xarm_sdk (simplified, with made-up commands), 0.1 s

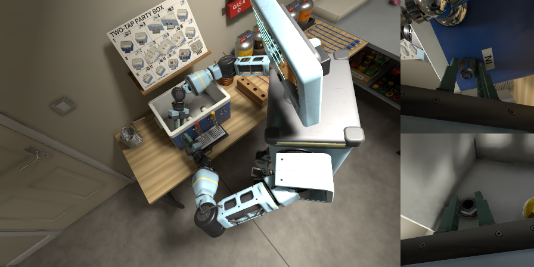R 579 -15 160, 0 67 -74, -58 -60 -55, 26. L 529 29 159, 72 -70 -2, 33 36 -87, 29. Base. Camera 199 438 1079, 24 -42 -87, -96 -21 -16
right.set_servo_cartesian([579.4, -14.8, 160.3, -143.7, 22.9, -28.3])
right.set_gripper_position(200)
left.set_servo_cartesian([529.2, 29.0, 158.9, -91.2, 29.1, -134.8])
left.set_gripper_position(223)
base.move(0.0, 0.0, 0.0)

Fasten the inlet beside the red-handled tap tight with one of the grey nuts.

right.set_servo_cartesian([579.8, -15.0, 159.3, -143.8, 22.7, -28.3])
right.set_gripper_position(0)
left.set_servo_cartesian([529.2, 29.2, 158.2, -91.4, 29.0, -135.0])
left.set_gripper_position(269)
base.move(-0.1, -0.1, 0.0)
